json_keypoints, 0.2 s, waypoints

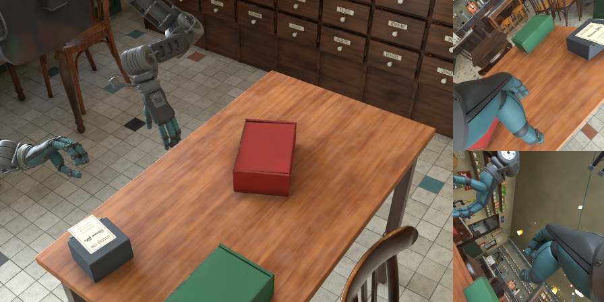R 402 -262 1020, 94 4 -34, 29 43 85, 32, tips 15 23 124, 21 70 125, 5 70 125, -12 70 122. L 431 -3 959, -15 5 -99, -95 28 16, 82, tips 15 2 124, 20 -96 125, 4 -95 125, -13 -95 121. Base. Camera 1324 -848 1914, -47 60 -65, 81 58 -5
{"right": {"points": [289.5, -266.6, 1060.7, 394.9, -272.8, 998.0, 409.8, -250.3, 1042.3], "thumb": [14.8, 23.2, 124.0], "index": [21.1, 69.8, 125.1], "middle": [4.5, 70.3, 124.7], "ring": [-12.2, 70.5, 121.7]}, "left": {"points": [449.0, -9.2, 1077.7, 382.5, 11.1, 967.4, 479.0, -17.2, 951.0], "thumb": [15.3, 1.7, 124.2], "index": [20.5, -95.6, 125.2], "middle": [3.6, -94.9, 125.4], "ring": [-12.6, -95.5, 121.5]}, "base": [0.0, 0.0, 0.000]}

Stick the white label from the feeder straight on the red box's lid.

{"right": {"points": [281.9, -277.1, 1048.1, 381.3, -287.6, 976.6, 402.4, -275.1, 1023.8], "thumb": [14.7, 23.3, 124.0], "index": [21.0, 68.9, 125.3], "middle": [4.6, 70.4, 124.7], "ring": [-12.5, 70.3, 121.4]}, "left": {"points": [449.8, -9.2, 1077.8, 383.2, 11.2, 967.6, 479.7, -17.2, 951.2], "thumb": [15.4, 1.2, 124.2], "index": [20.5, -95.7, 125.2], "middle": [3.3, -95.4, 125.0], "ring": [-12.6, -95.2, 121.5]}, "base": [-0.2, 0.0, 0.000]}
